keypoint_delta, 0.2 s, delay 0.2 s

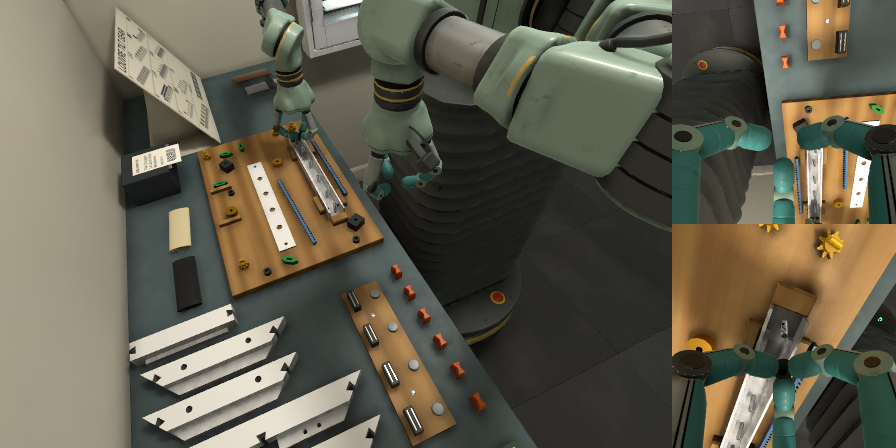R -134 546 750, 0 100 0, 97 0 23, 10, tips 0 -14 132, 11 6 132, -11 6 132. L 57 398 405, 0 100 0, -68 0 -73, 24, tips 0 20 133, 17 -10 133, -17 -10 133. Base. Camera 1368, -6 77 64, 100 8 0

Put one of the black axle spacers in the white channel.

R501509475510499502490499497t500502498i497498497m503498497 L501500500496500497502499504t500500499i501500500m499500500 B500500500
